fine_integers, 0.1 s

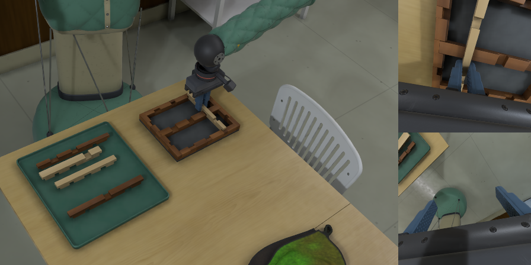R 590 -373 313, 0 0 -100, 0 -100 0, 110. L 576 286 34, 0 1 -100, 43 -90 -1, 11. Camera 1646 -97 1120, -64 24 -73, 22 97 12
59022,-37331,31295,31410,2,-39,11000,57589,28559,3367,-30576,-6880,-43,1078

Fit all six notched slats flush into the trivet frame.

59008,-37348,31295,31406,2,-23,11000,57584,28568,2651,-30577,-6885,-48,11
